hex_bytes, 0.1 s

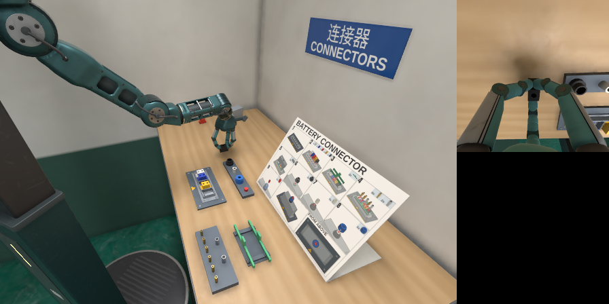R -21 581 912, 0 100 0, -21 0 -98, 19, tips 0 -9 152, 8 4 152, -31 18 153. Base. Camera 1432, -1 56 83, 100 2 0

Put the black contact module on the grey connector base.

80390A7B58048047E2F7F800800800800800800800800800800800800
